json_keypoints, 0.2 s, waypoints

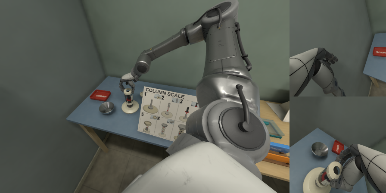R 583 -285 176, 0 0 -100, 88 48 0, 49, tips 13 18 134, 27 83 135, 7 83 135, -11 46 61. L 643 205 473, 0 0 -100, -100 0 0, 104, tips 9 10 133, 25 -112 135, 6 -113 135, -11 -113 131. Base. Head -39 44. Camera 120 -53 613, 55 -46 -70, -64 -77 0
{"right": {"points": [582.5, -285.5, 296.3, 552.7, -301.7, 176.2, 613.0, -268.8, 176.5], "thumb": [13.2, 17.8, 134.1], "index": [26.6, 82.8, 135.5], "middle": [6.8, 82.7, 135.4], "ring": [-10.7, 46.4, 60.6]}, "left": {"points": [643.2, 205.4, 592.6, 581.0, 205.4, 472.8, 704.7, 205.4, 472.5], "thumb": [8.8, 10.0, 133.1], "index": [24.9, -112.5, 134.8], "middle": [6.5, -112.6, 135.3], "ring": [-11.3, -113.2, 131.3]}, "base": [0.0, 0.0, 0.000], "head": [-0.689, 0.768]}

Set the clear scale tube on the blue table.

{"right": {"points": [581.8, -286.1, 348.5, 558.4, -298.6, 228.4, 605.7, -272.7, 228.6], "thumb": [18.6, 66.8, 115.9], "index": [23.2, 56.2, 128.9], "middle": [5.9, 57.9, 126.6], "ring": [-10.7, 45.8, 60.6]}, "left": {"points": [642.5, 205.3, 593.0, 580.5, 205.3, 473.1, 704.2, 205.3, 473.0]}}
